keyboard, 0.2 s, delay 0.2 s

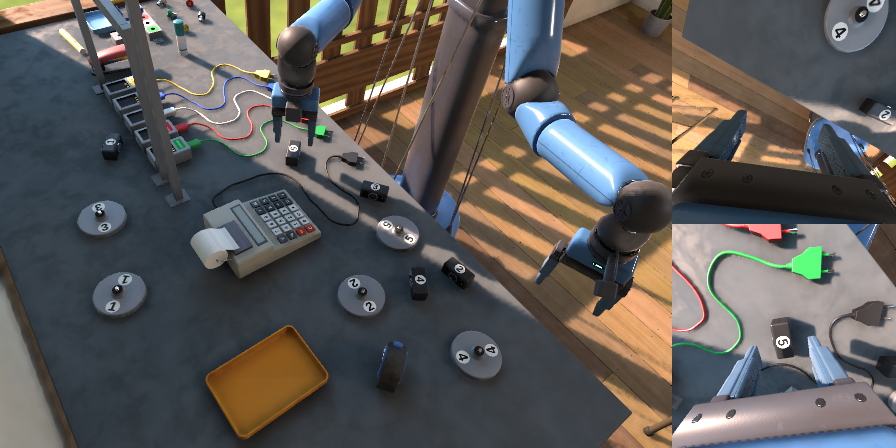R -27 742 841, 0 100 0, 100 0 -7, 62. L 473 703 446, 0 100 0, -82 0 57, 94. Base. Camera 1678, 7 78 63, 100 -9 0

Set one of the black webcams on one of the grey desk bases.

R> a1 f5 x10
